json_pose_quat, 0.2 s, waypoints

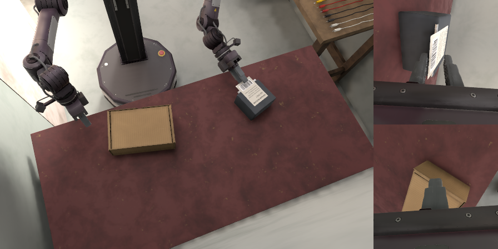R 618 -207 984, 38 16 -91, -84 -35 -41, 0. L 550 415 905, 86 40 -31, 28 14 95, 26. Base. Camera 1054 10 1975, -33 12 -94, 25 97 3
{"right": {"position": [0.618, -0.207, 0.984], "rotation": [0.174, -0.813, 0.544, -0.116], "gripper": 0.000}, "left": {"position": [0.550, 0.415, 0.905], "rotation": [0.319, 0.434, 0.683, 0.494], "gripper": 0.026}, "base": [0.000, 0.000, 0.000]}

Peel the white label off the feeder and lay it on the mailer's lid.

{"left": {"position": [0.552, 0.416, 0.906], "rotation": [0.319, 0.434, 0.683, 0.493]}}
